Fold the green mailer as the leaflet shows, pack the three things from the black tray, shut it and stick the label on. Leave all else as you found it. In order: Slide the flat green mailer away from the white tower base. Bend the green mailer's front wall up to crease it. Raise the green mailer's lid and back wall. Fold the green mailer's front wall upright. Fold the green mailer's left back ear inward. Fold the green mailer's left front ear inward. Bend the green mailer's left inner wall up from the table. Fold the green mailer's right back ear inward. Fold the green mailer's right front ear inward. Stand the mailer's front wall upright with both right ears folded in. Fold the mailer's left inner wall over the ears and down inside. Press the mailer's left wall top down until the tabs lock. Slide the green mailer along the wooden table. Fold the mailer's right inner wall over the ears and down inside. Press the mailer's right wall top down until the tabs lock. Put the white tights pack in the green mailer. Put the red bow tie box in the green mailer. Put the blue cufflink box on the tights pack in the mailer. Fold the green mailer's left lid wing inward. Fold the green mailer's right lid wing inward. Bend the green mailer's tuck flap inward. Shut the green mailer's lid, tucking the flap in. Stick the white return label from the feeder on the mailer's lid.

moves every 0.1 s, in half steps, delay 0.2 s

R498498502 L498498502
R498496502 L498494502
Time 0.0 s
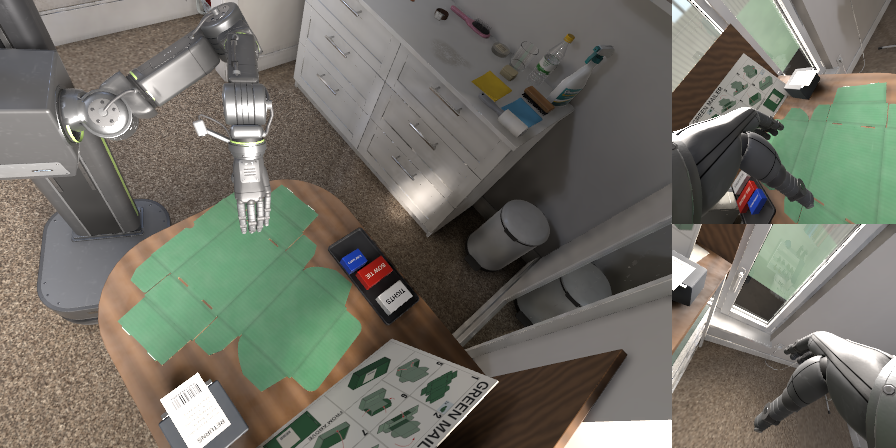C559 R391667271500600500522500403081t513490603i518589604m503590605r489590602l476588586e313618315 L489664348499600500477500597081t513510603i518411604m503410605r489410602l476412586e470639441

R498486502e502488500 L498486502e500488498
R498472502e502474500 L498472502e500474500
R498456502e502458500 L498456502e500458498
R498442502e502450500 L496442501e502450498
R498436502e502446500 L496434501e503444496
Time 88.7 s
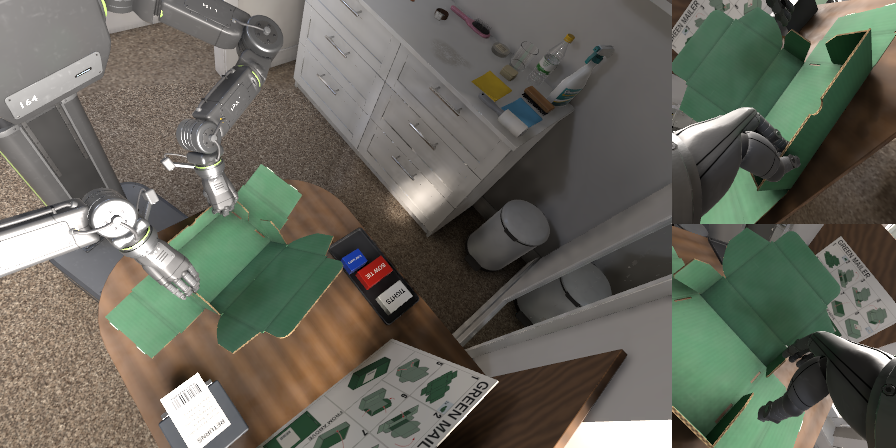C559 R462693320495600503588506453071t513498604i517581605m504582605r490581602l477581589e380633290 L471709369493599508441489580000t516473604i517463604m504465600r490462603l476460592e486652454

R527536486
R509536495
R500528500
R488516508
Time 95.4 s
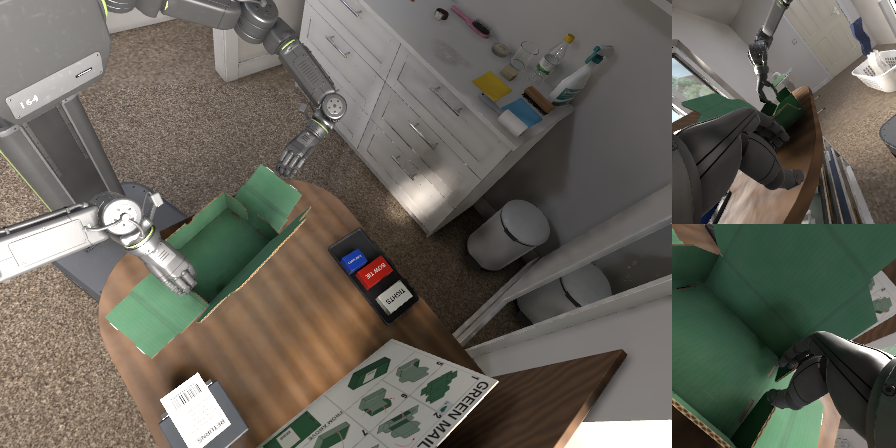C559 R458705325498600502586503450018t513533601i517559604m503568604r489575602l477574592e380639291 L511709408476591468554541573042t513488604i518434605m503433605r490433602l477432591e482651477

R491500505507496507500t499478506i500511501m500504501r500498500l499503499 L495498503
Rt498470506i500515501m500506501l500501500
R496500501t499476504m500506501
R498500500502500502500r501498500l499501499
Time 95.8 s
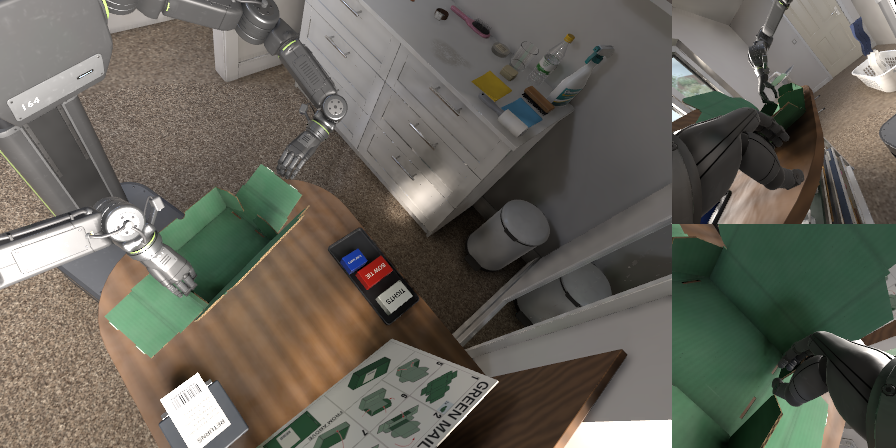C559 R457705325493600506587509452035t513520604i517566605m504569605r489574602l477573592e380639291 L511709408476591467554541573042t513488604i518434605m503433605r490433602l477432591e482651477

Rt500495500
Rm500502500
Rl500501500
Rm499501500l500502499
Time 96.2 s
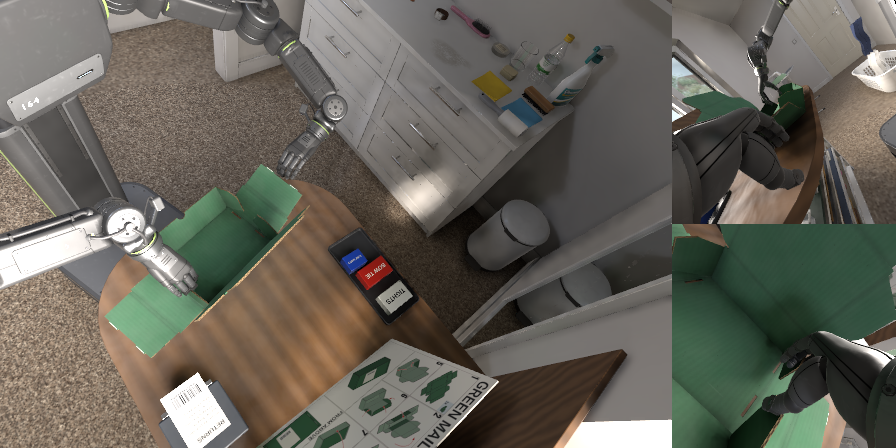C559 R457705325492599506587510452052t513508605i517572605m504573605r489572602l477572593e380638291 L512709408476591468554541573042t513488604i518434605m503433605r490433602l477432591e482651477

Rl500501499
Rm499500500r501499501l500501499
Rl500501500
R496500499m500499500l500501500
Rr500499500
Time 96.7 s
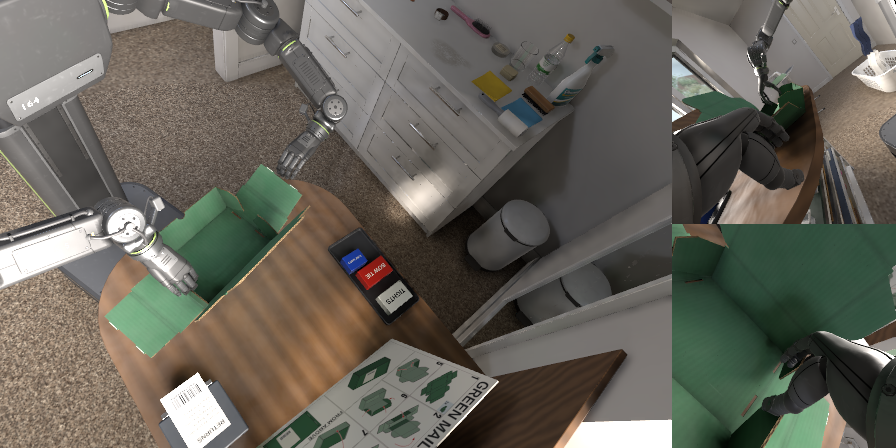C559 R457705325492599506587510452052t513507605i517572605m503573605r490572603l478570593e380638291 L512709408476591468554541573042t513488604i518434605m503433605r490433602l477432591e482651477

Rl500502499
R496500499
hold
Rm499499500l500501500
Lt500499500r500501500l500502500
R496486499r501500499 L498470502t500495500i500505500m500505500r500505500l500506500
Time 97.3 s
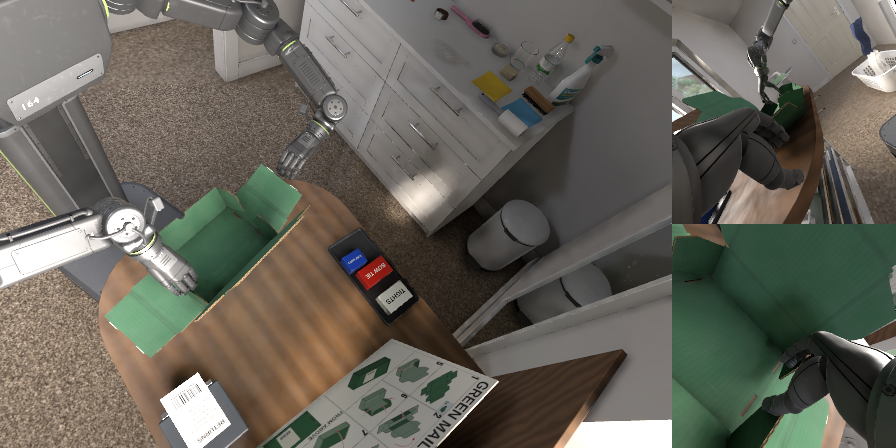C559 R457706325492599506587510452052t513507605i517572605m503572605r489572603l478570593e380638291 L512709408476591468554541573042t513488604i518434605m503433605r490433602l477432591e482651477

R496464497l499503499 L500428502
R494442497l499502499 L489400496502490498500t500495500i500505500m500505500r500504500
R495430495t500498500i500501500m500501500r500502500l499503499e491462492 L466398484507478497500t500495500m500501500e483444564
R480442476497498495500t500493500i500507500m500507500r500507500l500506498e470466487 L446418472511466496500t501485497i500508498m500503499e473444572
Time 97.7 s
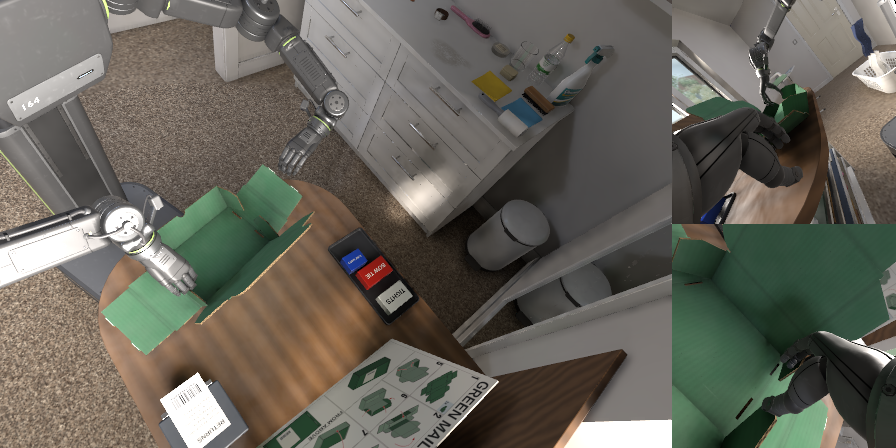C559 R456701325492599507587510452052t513507605i517572605m503572605r490571602l478571593e379637290 L512702408476592468554540574033t513484604i518438605m503438605r490438603l477437591e481648481

R460464448494496491500t500491500i500509500m500511500r500510499l499511496 L431442464513458496500t500497500i500502500m500501500
R444500425492494488500m499511500r501511499 L424464458513454496500t499503500i500499500
R439532418490494486500r501509499l499506498 L421472454511452496500i500496501
R451562434492494488500m499503499r501507500l499503499 L419478451511450496500
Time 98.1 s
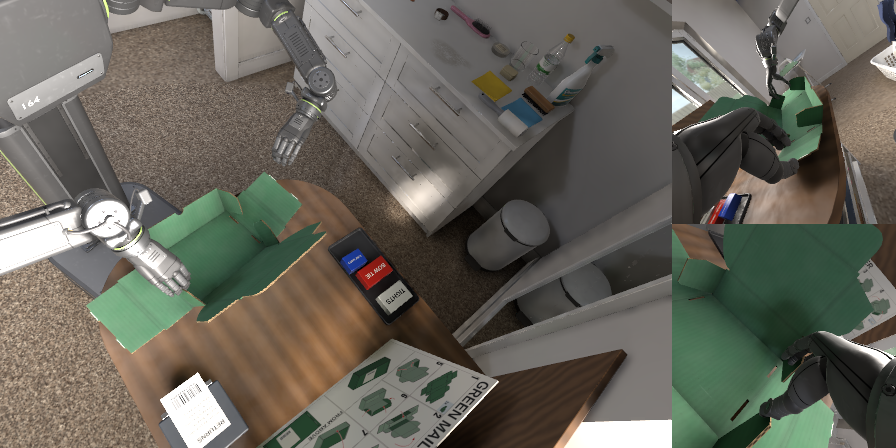C559 R452695319496600504588505453069t513499605i518580605m504582605r489580601l477578590e370632287 L503691404485594471538533586024t513477604i518442605m503440605r490439603l477437591e477640492

R468584462t500503500i500498500m500499499r500500501 L421482452509450495500
R485598483497498495500t500511501i500494501m500495500r500497501e495544505 L423488454507450497500
R494600497t501519501i500490501m500493501e513546508 L425494454505450497500
R498588500498500498500t500496500i500502500m499497501e517542509 L423500454500452498500
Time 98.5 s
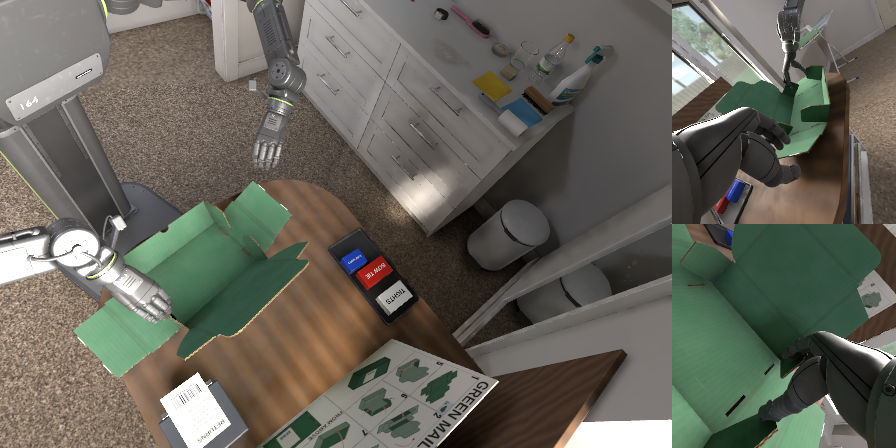C559 R446706310501600500589500455066t513502605i518578606m504583605r489583602l476581589e361638287 L491689396496597475514525596029t512482604i518440605m503439605r490439603l477437591e474636497

R496568501r501498500e513530506 L423504454498452500500
R496544499t499488498e509522506 L423510452496450499500
Rm498501500 L427512453494448499500
Rt500497499 L430516449492448499500
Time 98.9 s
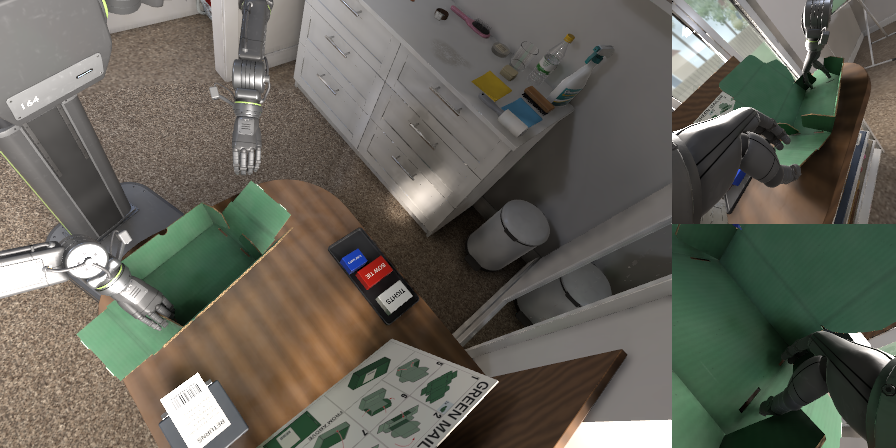C559 R446717310502600500589498455067t513500605i518580606m505580606r489581602l476581589e363643288 L479690390503597477489523597029t512482604i518440605m503439605r490439603l477437591e475637495

Rm498501500 L430520447490446498500
Rt501497500m498501500 L429528443492450499500e525594405
Rt501496500 L429538441494456499500
Rm497501500 L442534451496468499500
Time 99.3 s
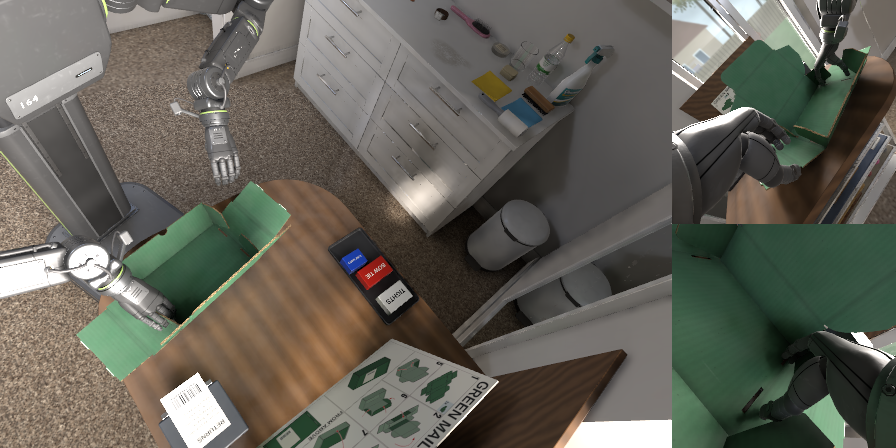C559 R446717311502600500590499455068t512500605i518580606m504580605r489580602l476581589e364643288 L468694382510597476462526589029t512482604i518440605m503439605r490439603l477437591e479649484

Rr501500500
Rt502496499m497502500 L482510487
Rt502496499r500501500
Rt502495499
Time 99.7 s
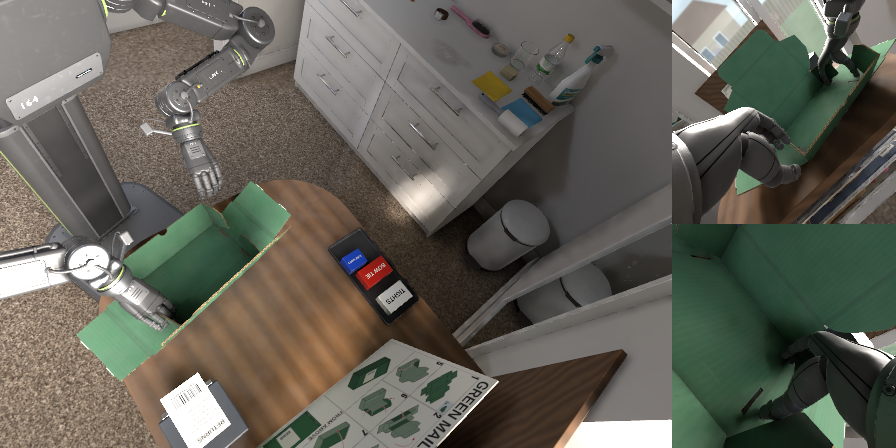C559 R446717311501600500590499456068t512500605i518580606m504580605r490580602l476581589e364643288 L461698376514596476451527582029t512482604i518440605m503439605r490439603l477438591e480660473

hold
Rm497502500
Rt502494499m497503500
hold
Rt503494499
hold
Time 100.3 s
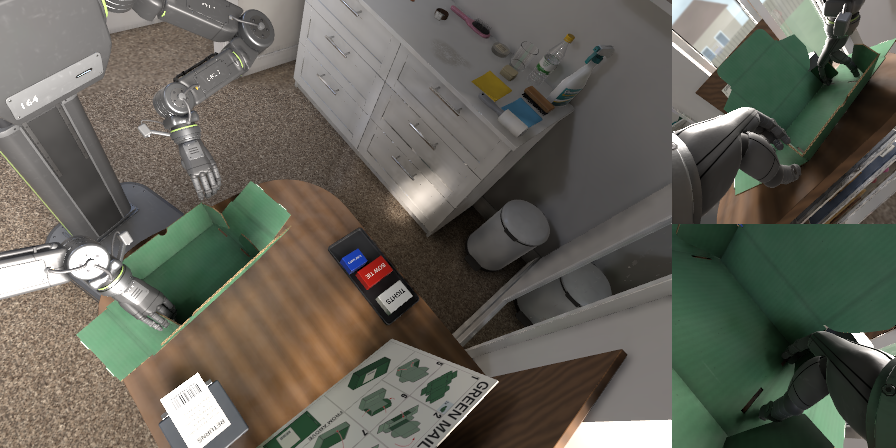C559 R446717311502600500590499456068t512499604i518580606m504580605r489581602l476581589e364643288 L461699376514596477451527582029t512482604i518440605m503439605r490439603l477438591e480660472

Rt503494500r501500501 L498498498
Rt503493500m496503501
hold
Rt503493499r501499500
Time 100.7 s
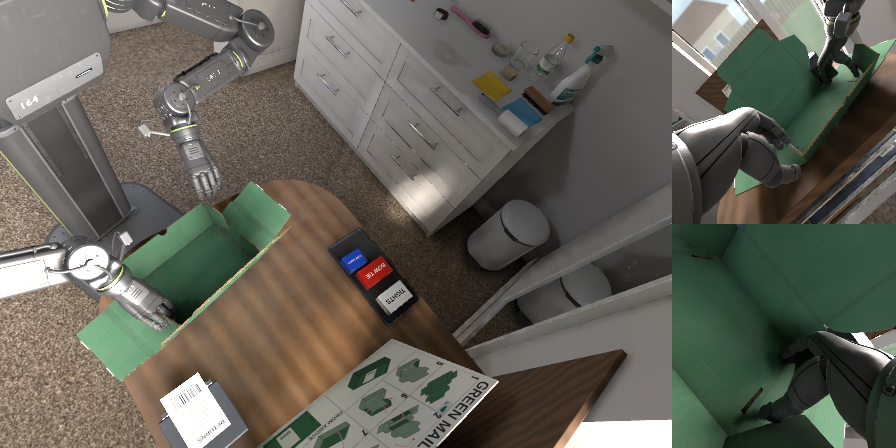C559 R446717310502600500590499456068t512499605i518580606m504580605r489582603l476581589e364643288 L461698376514596477451527582029t512482604i518440605m503439605r490439603l477437591e480660472

hold
Rt501498499
Rt500499499m496503500r501500499 L498496489502500500500
Rt500500499 L496484455509502506500
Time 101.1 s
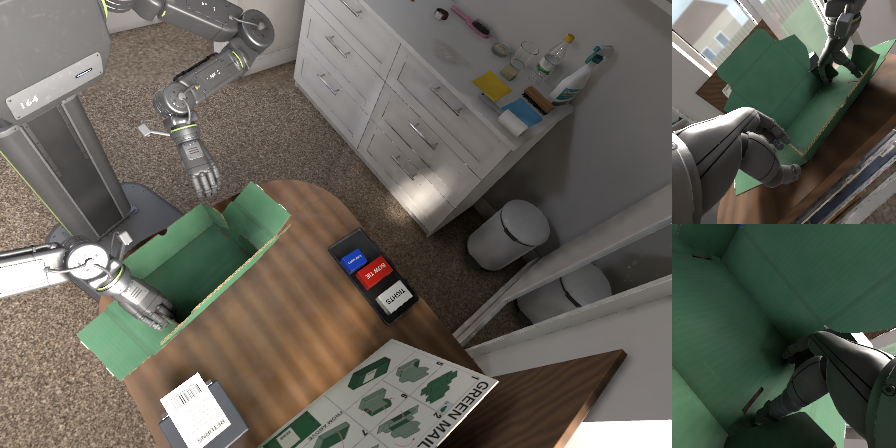C559 R446718311503600499590497456073t514494605i518580606m503580605r490581603l476581589e363643288 L461698376514596477451527582029t512482604i518440605m503439605r490439603l477438591e480660472

Rt500501500 L495472414516506511500
Rt500502500 L504474383524508514500
L520486374526508515500e530462355
Rt500503500 L542510379526506515500e522454374
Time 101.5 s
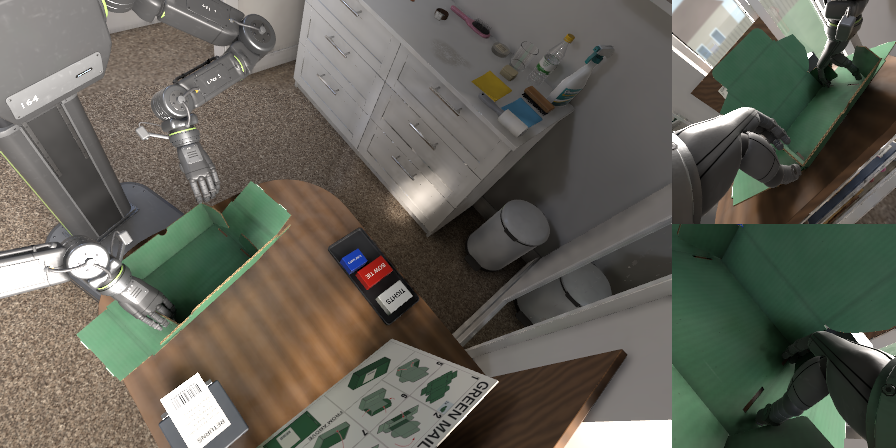C559 R446718311502600500590498456074t513494604i518580606m503581605r490581602l476581589e363643288 L460696369511598481451521585030t512482604i518440605m503439605r490439603l477438591e483660459

Rt500504500m497502501 L557534394522502512500e512464399
L552566422517502509500e496494428
Rt499505501 L537588450509500506500e487522457
Rt499505501 L521602473e479546482
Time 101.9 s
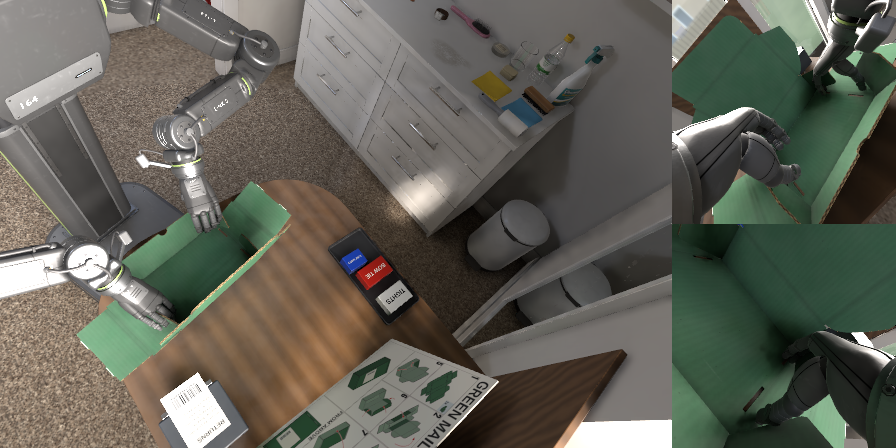C559 R446718311502600500590498456073t514495604i518580606m503582605r490581602l476581589e363643288 L466698350503600495453505588030t512482604i518440605m503439605r490439603l477438591e485655441

Rt499506501 L510602490e474556495
Rm497501502 L504584499
Rt498507501 L500560502
R498504498r500499501 L498534502
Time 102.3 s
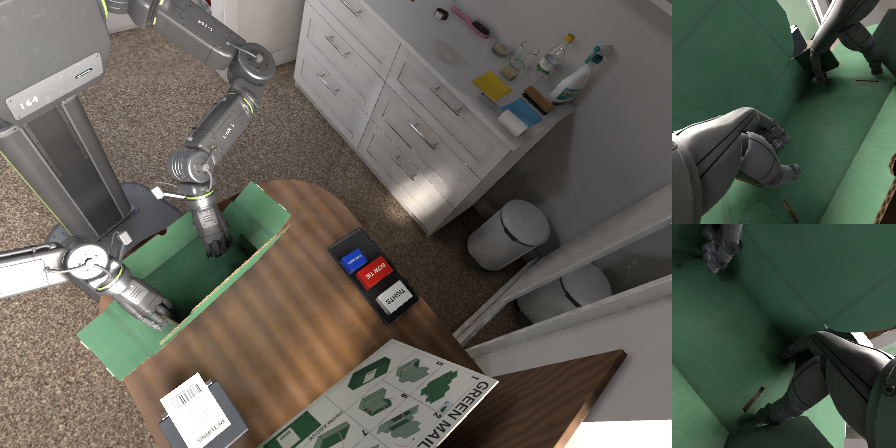C559 R446718311502600500590498456073t514495604i518580606m503582605r490581602l476581589e363643288 L470713346500600499453501588030t512482604i518439605m503439605r490439603l477438591e482662438

R502498500500504502500t498508501 L500516500
R507494505500512502500m497500501 Lt501500501
R512490512500522500500r501500500
R515484519500528500500
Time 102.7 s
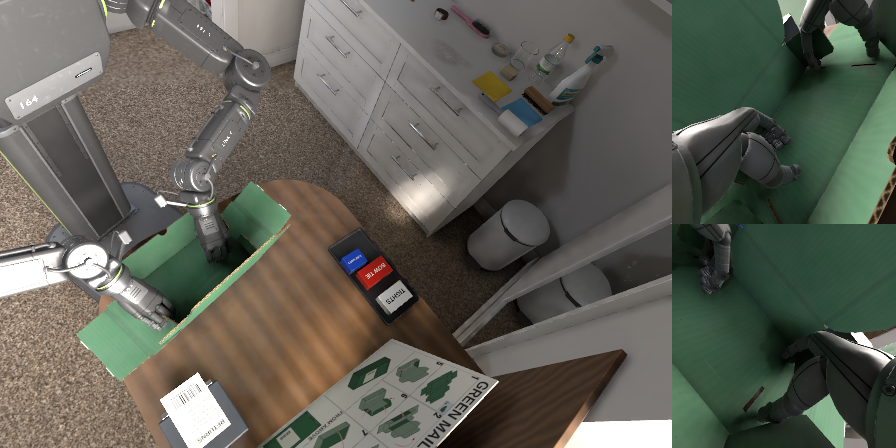C559 R446717311502600499589498455069t512500604i518580606m503581606r489581603l476581589e364644288 L470718346501600498453502588030t512482604i518440605m503439605r490439603l477438591e481663438

R517474521500530500500t501497500
R509458516500522500500t501496500m497501499
R504440511t501496500m498501499e514474498
R499430506 Lt501498501
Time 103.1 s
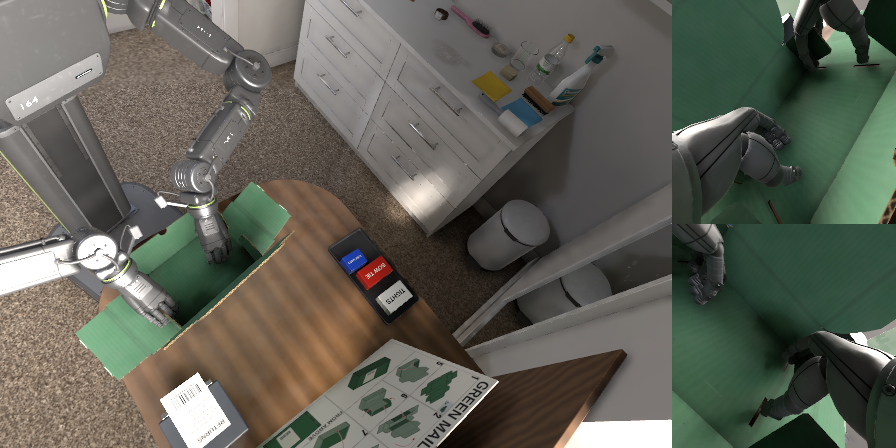C559 R448715313502600500582499443066t512502605i518580606m502581607r489581603l476581589e368645289 L470718345500600499453501588032t512484604i518439605m503439605r490439603l477438591e481663438

R497422506500502502500m499500499 Lt502497501
R497422506t500499500r502501499 L499514504
R497422504m500499499 Lt502497500
R497424504
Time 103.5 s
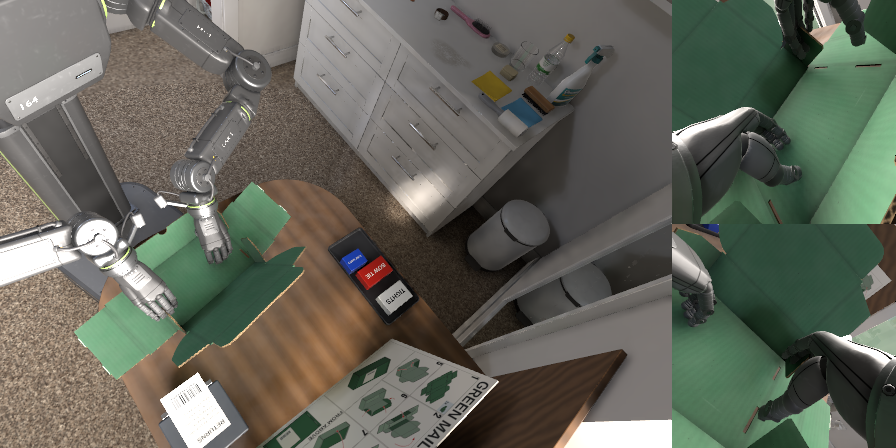C559 R448704314501600500580499440070t512498605i518580606m502581605r489581603l476581589e368639288 L470717345500600499453501588031t512483605i518439605m503439605r490439603l477438591e481663438

R497430504 Lt502497500
R498450502m501500501 Lt502497500
Rr499500500
hold
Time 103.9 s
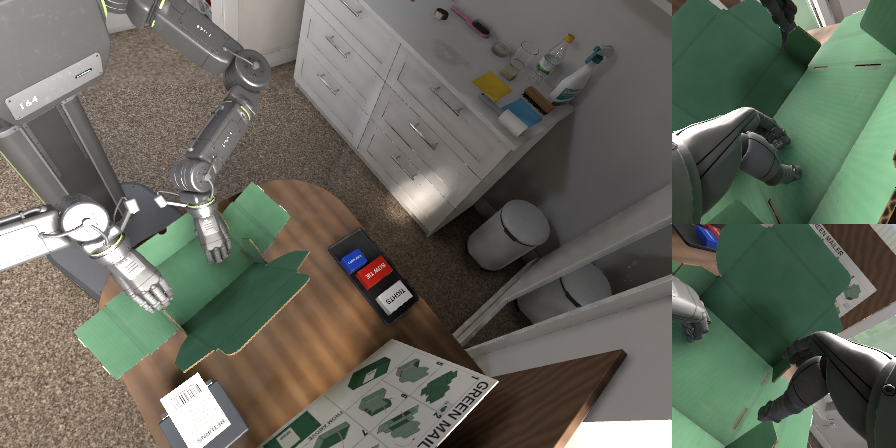C559 R448693315501600500580499440070t512498605i518580606m502581605r490581602l476581589e367634287 L469717346500600499453501588031t512483605i518439605m503439605r490439603l477438591e481663438

Rm501500500
Lt502497499
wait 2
Lt502496500
R502500500
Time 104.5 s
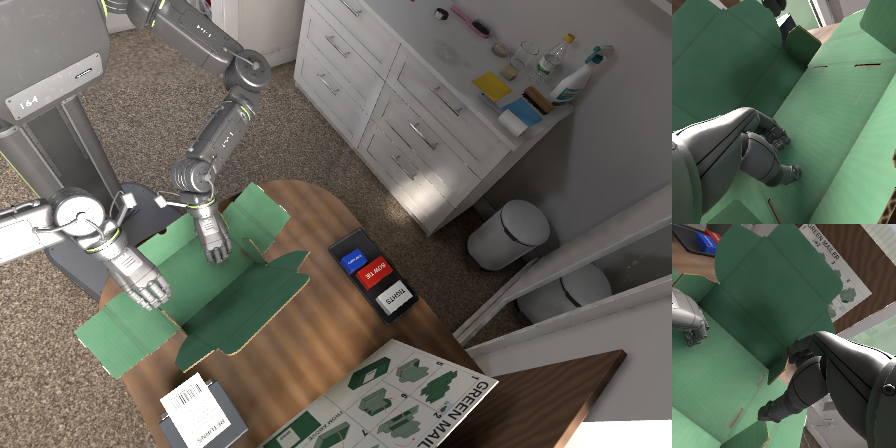C559 R448690315501600500580499440070t512498605i518580606m503581606r489581602l476581589e367634287 L470718346500600499453501588031t512483604i518440605m503439605r490439603l477438591e481663438

Lt501496500i500502500
Lt501492499i500504499m500502500
R502500502 Lt501489498i500506499m500503499
Li500504499
Lt501500501i500496501m500498501
Lm500497501
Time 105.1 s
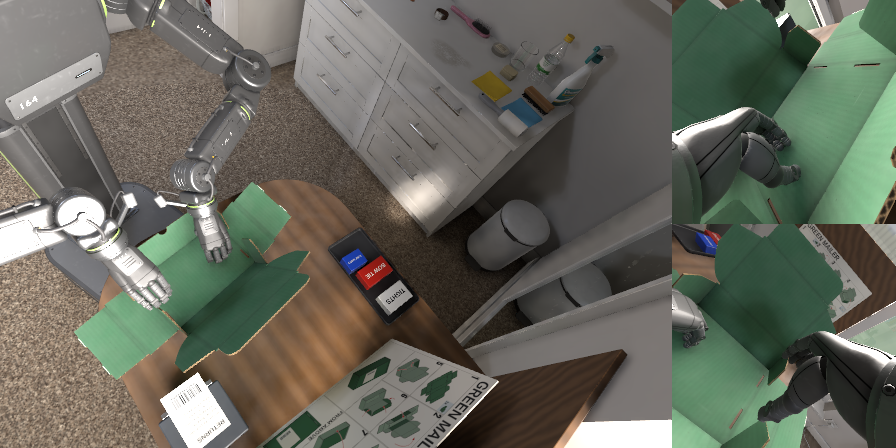C559 R448690315501600500580499440070t512498605i518580606m503581606r489581602l476581589e367634287 L469718346500600499453501588026t512482604i518445604m503442604r490439603l477438591e481663438

R481504478502496500500 L502484500
R451510445502490502500e419488490 L502442502
R425518418500486502500 L494400511494500497500
R409528405500484500500 L479376525491500494500
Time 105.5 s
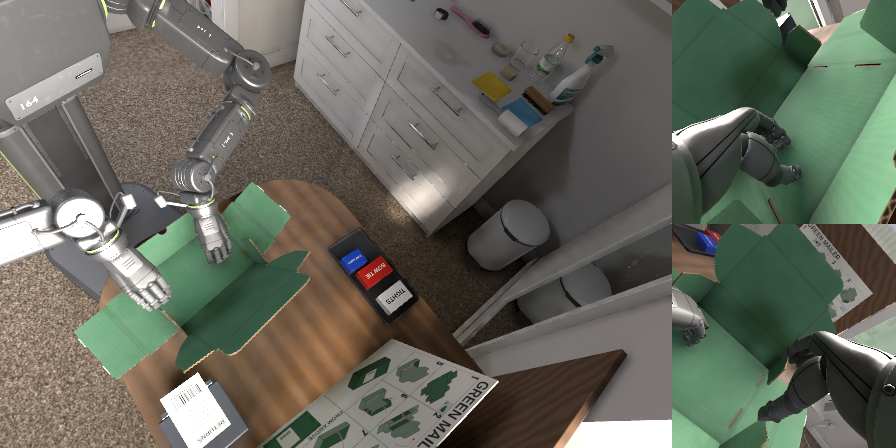C559 R446691312500600501581500441070t512498605i518580606m504581606r489581602l476581589e363634286 L470716345500600499453501588031t513482605i518440606m503439605r490439603l477438591e481663439

R422552423498486500500 L454396551484502489500
R450586451 L433436580474502485500e505498574
R478612478498496498500 L422476596469504482500
R493624495 L422506598468504484500
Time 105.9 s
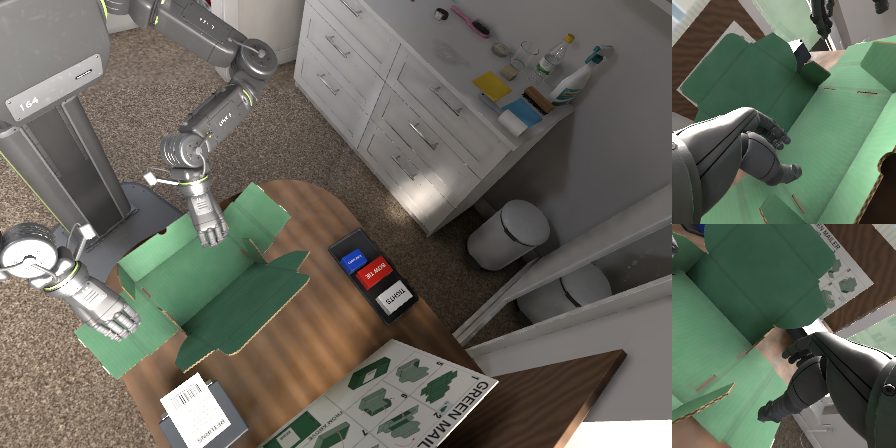C559 R434698299500600500585500448070t512498605i518580606m504581606r489581602l476581589e345634287 L465699351505599491453510588030t513482605i518439606m503439605r490439603l477438591e484658445

R498610502 L435512578476502488500
R495584503 L457510547485502493500
R496550501e518516501
R498524502e512506500
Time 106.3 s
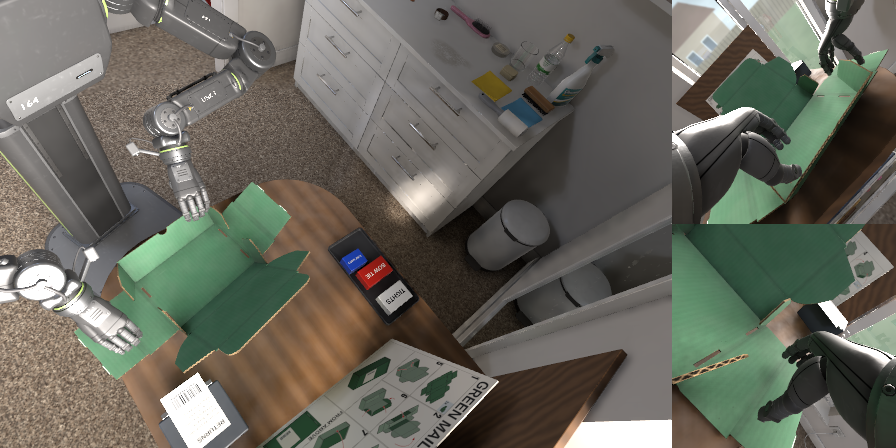C559 R433716298501600500586499448070t512498605i518580606m504581606r489581602l476581589e347641287 L455700364513596476456527586030t513482605i518439606m503439605r490439603l477438591e481664457

hold
hold
hold
Rt501501500 L500500500
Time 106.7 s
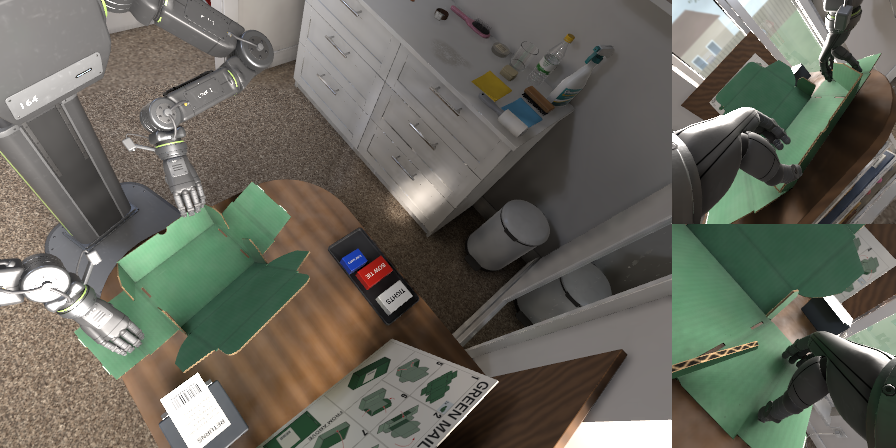C559 R433718298501600500586499448070t512497605i518580606m503580605r489581602l476581589e348641287 L454700365513596475457528586030t513482605i518439606m503439605r490439603l477438591e481664458

L500502500
L503516494
Rt501502500 L508532491
L510544488
L513544486502498500500t500495500i500504500m500503500r500504500l500504500e495510493
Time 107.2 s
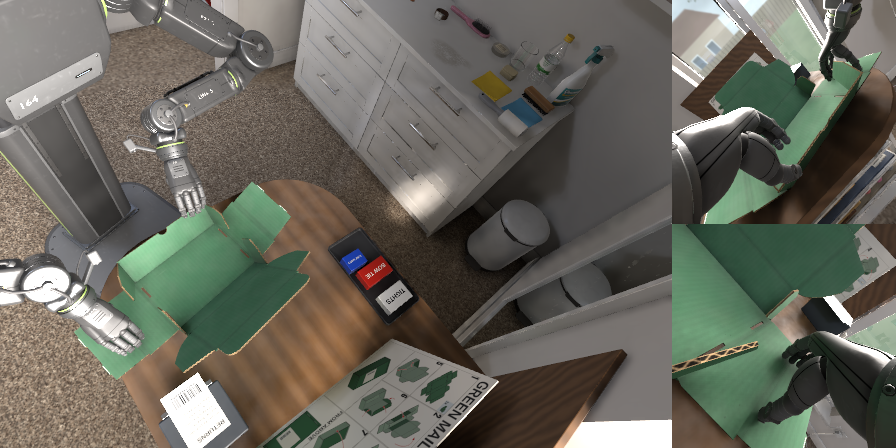C559 R433718298501600500586499448071t512497604i518580606m503581605r489581602l476581589e348641287 L454702364513596475457528586030t513482605i518439606m503439605r490439603l477438591e480665458

Rm500501502 L518530481507496505500t500494500i500506500m500505500r500506500l500506500
L524514478513496508500t500494500i500506500m500505500r500506500
Rt502503501 L524504478520496512500t500495500i500506500m500505500r500506500l500505500
L522502479524498512500t500500499i500506500m500505500r500506500l500505500
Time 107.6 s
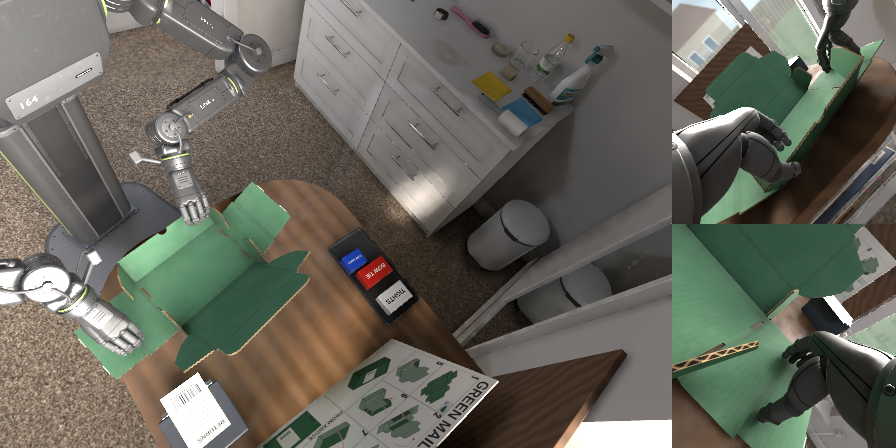C559 R433718298501600499586498448071t512497604i518580606m503581605r489581602l476581589e348641287 L457708362511597479455524586021t513477605i518445606m503443605r490444603l476443591e480666456

L517502483526500515500i500506500m500505500r500506500l500505500
L515504484528500515500i500506500m500505500r500506500l501505500
L515502486526500515500t499500500i500507500m500505500r500506499l501505500
L512500488524500512500t499500500i500507499m500505500r500506499l500505500
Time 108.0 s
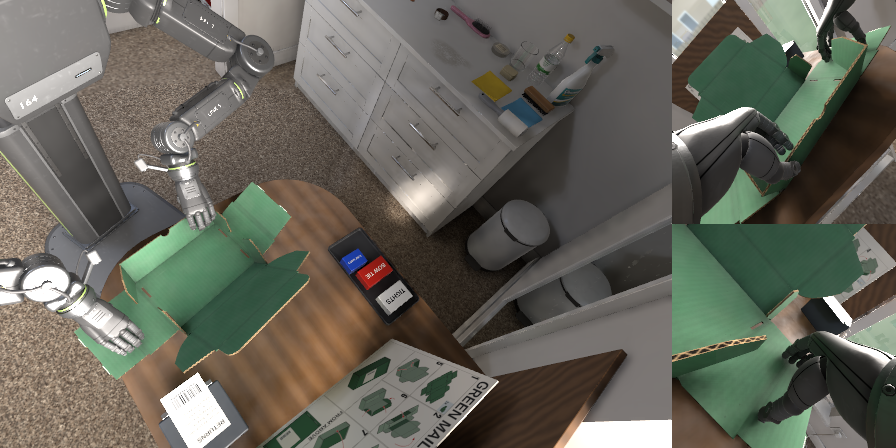C559 R433717298502600499586498448070t512497604i518580606m503581605r489581602l476581589e348641287 L460708359505599490453511588016t513478604i518451606m503448605r490450603l476448591e482663452

L510500490522500512500i500505499m500505500r500505500l500504500e512470466
L510498492521500510500m500505500r500503500l500504500e514464466
L512496492515498509500t500493499i500502499m500501499r500505500l500506500e513464472
Rt502503501 L512496490t501482496i499507497m500502498e510472479
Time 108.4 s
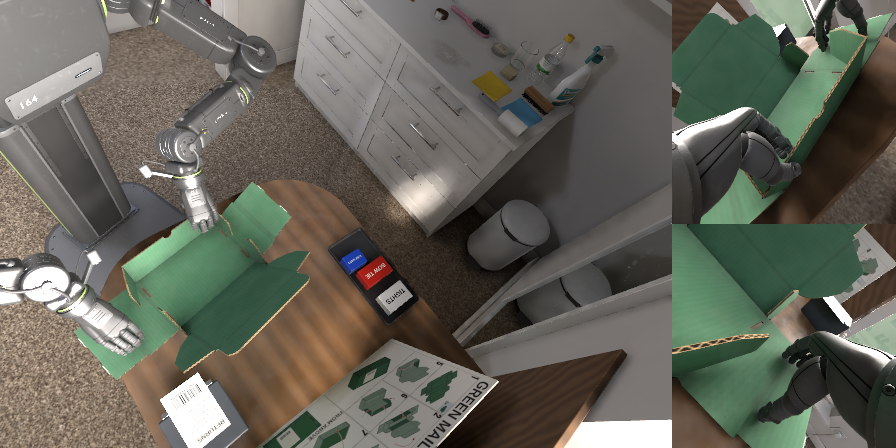C559 R433717298502600499586498448070t512497604i518580606m503581605r489581602l476581589e348641287 L461709358497600505453494588011t513480605i518458605m503455606r490457602l477454592e484658445

Rm501501502 L510496492504496503500t503471489i499513493m500505496
Rt502504501 L507500495t504467485i499515492m500507496r500501500
Rm501501501 L503510496t503471486i499516491
R498506500t502504500 L500518498t503472487i499520490m501504499r500501500l500501500
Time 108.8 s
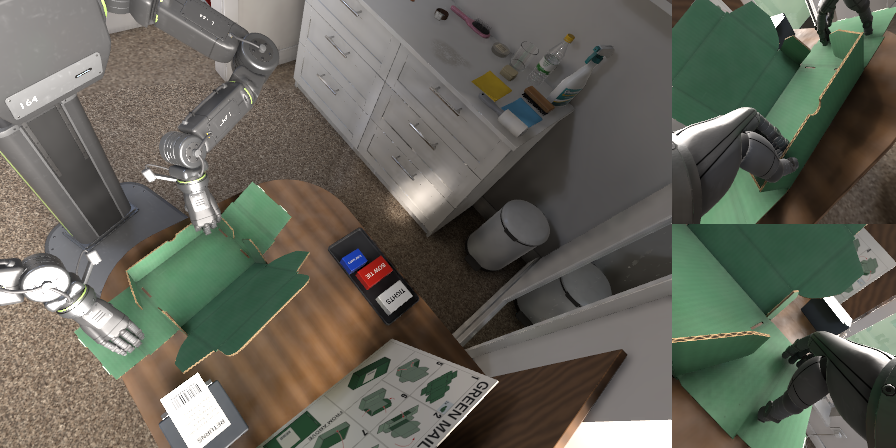C559 R433717298502600499586498448070t512498605i518580606m503580606r489581602l476581589e348641287 L463708357495599509451490587000t514471603i516460604m503460602r489461602l477459592e485655442

R496466497 L498518498t503472486i498522488m501504499
R492424497500496500500
R490396496500484498500t500499500 Lt503470484i498518490
R485396503499468496500t499497500m499499499
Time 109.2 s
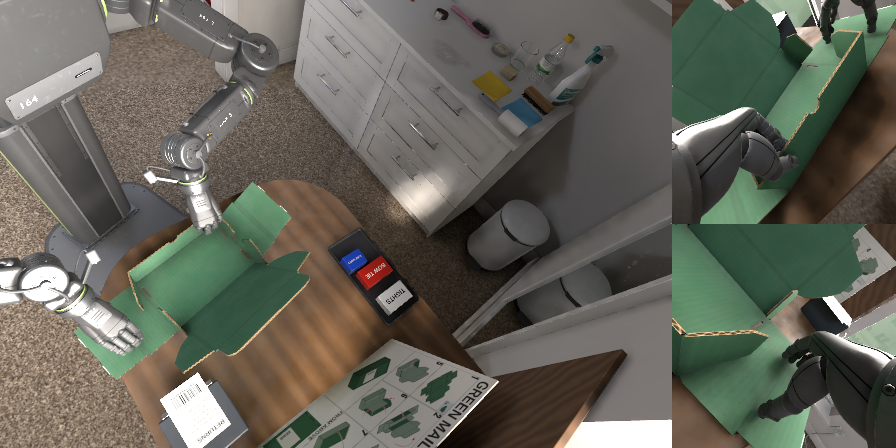C559 R433714298501600499586499448067t514501605i518580606m504582606r489581602l476581589e347639287 L464709357495599509451490586000t514472603i517461605m504464601r489462602l476460592e485655442

R483416505499456496500
R483438507499450494500
R483454507499448494500
R484462507499448494500t499500500
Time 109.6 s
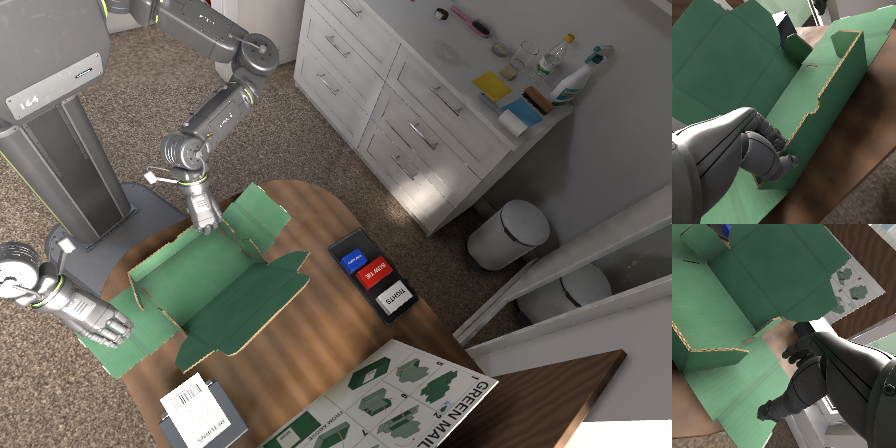C559 R430699298503600499594496467070t513498605i518580606m503581605r489581602l476581589e337633288 L463709357495599509451490586000t514471603i517460605m504463601r489462602l476460592e485655442

R484466509499448492500
R484468509499448492500
R483468507499448492500
R484470507499452494500
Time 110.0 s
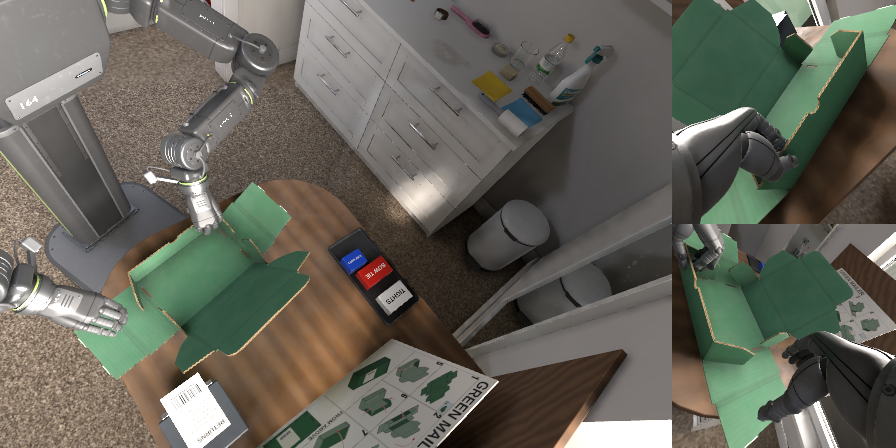C559 R428693300507600500600493495070t513498605i518580606m503581605r489581602l476581589e330631290 L463709357495599509451490586000t514471603i517461605m504463601r489462602l476460592e485655442

R491478505501466496500
R495488503
hold
hold
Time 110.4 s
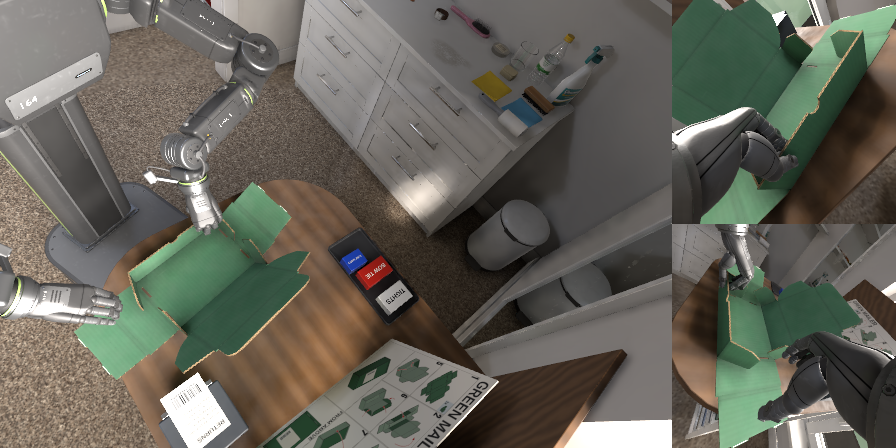C559 R426690301510600502598490516070t512498605i518580606m503581605r489581602l476581589e327630291 L463709357495599509451490586000t514471603i517461605m504463601r489462602l476460592e485655442

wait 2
Rt506503501i500504499m500501500
Rt530520499i501511497m500510500r500503500l500501500
Rt547543487i503528487m500526496r499515497l498506497
Rt541562471i504533480m500536489r498525492l494513492
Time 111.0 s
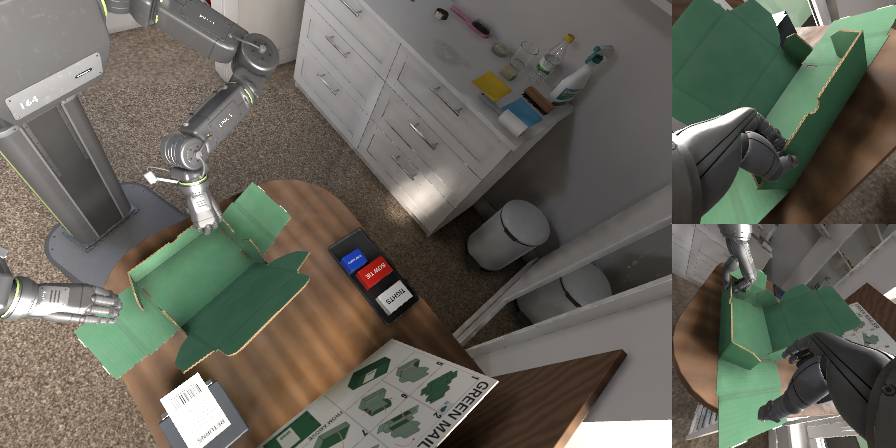C559 R426689301510600502598490517069t516500605i518582605m503581605r489582602l476581589e327630291 L463709357495599509451490586000t514471603i517461605m504463601r489462602l476460592e485655442

Rt510568461i504525482m501532485r496532484l492518486
Rt489550468m501519488r497524484l493516486
Rt486525484i501505494m501509493r498509493l495509491
Rt492507496i500501499m500503497r500502498
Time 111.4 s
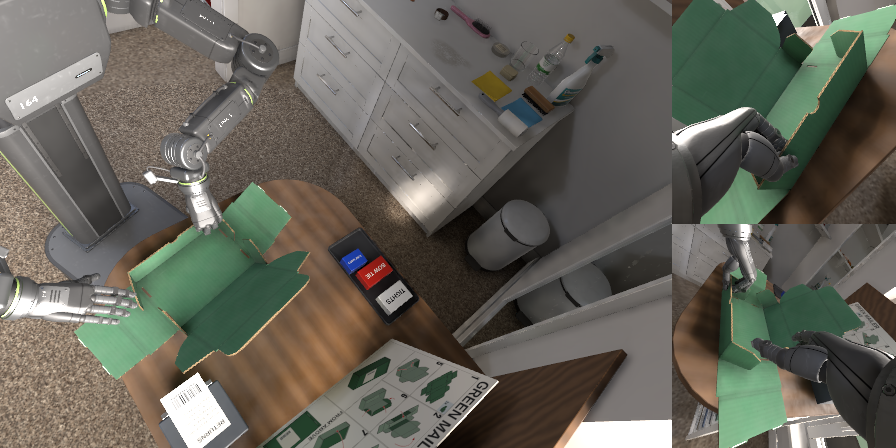C559 R426689301510600502598490517036t564570572i522616586m503620594r486612591l470595581e327630291 L463709357495599509451490586000t514471603i517461605m504463601r489462602l476460592e485655442

Rt498496506i501495505m500477514r500490508l499499500
Rt491490512i502484514m500430510r503452515l502480511
Rt484486514i502479516m501412476r505419491l510444504
Rt480486509m501437452r505429457l514435476
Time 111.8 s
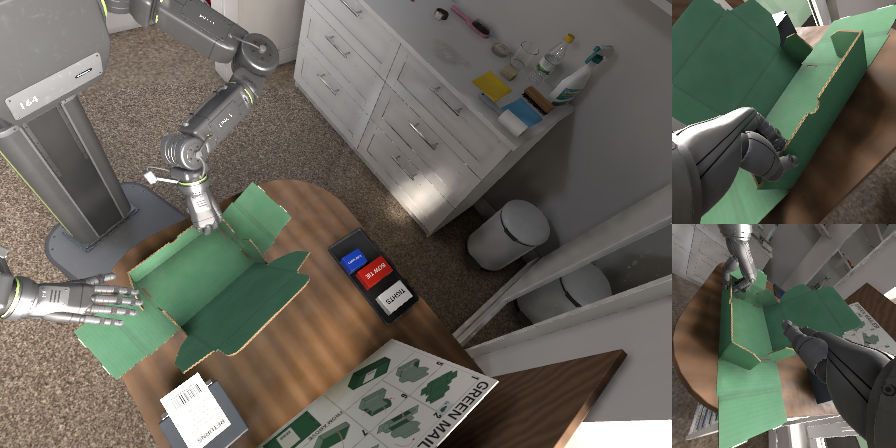C559 R426689301510600502598490517019t551582567i523616586m504611599r486611591l467598578e327630291 L463709357495599509451490586000t514471603i517461605m504463601r489462602l476460592e485655442

Rt484491504r503463452l509456459
Rt493496500i500493503l506486468
Rt497498500m500500494l502500486
Rt499498501m500501496r500501495l501501495
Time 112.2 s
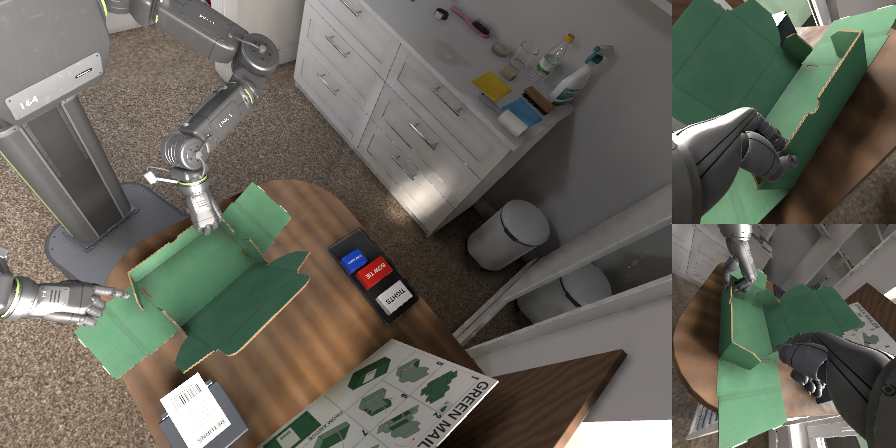C559 R426689301510600502598490517000t529567579i524597600m505533559r492531556l480530554e327630291 L463709357495599509451490586000t514471603i517461605m504463601r489462602l476460592e485655442

R486520510t499498501
R466550522m500500498
R458576529
R466592522
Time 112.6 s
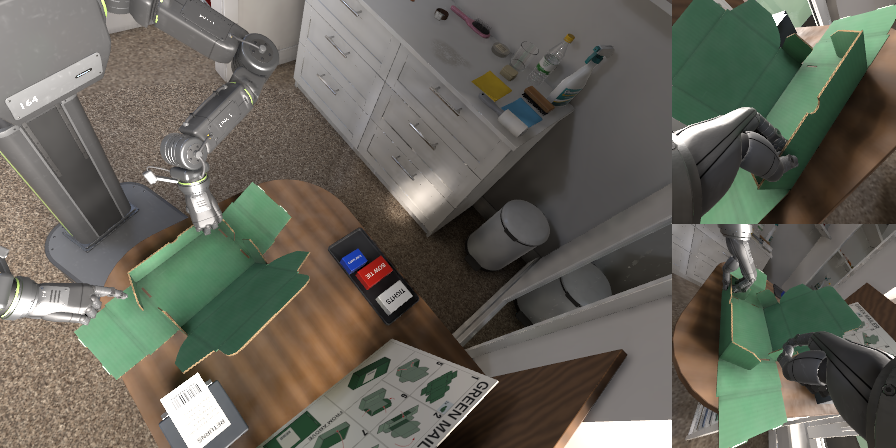C559 R425691302510600502598490517000t527566579i524592602m505534554r492532549l482531546e326631291 L463709357495599509451490586000t514471603i517461605m504463601r489462602l476460592e485655442

R485592514
R503586505500498500500e537514486
R525566506
R545538512
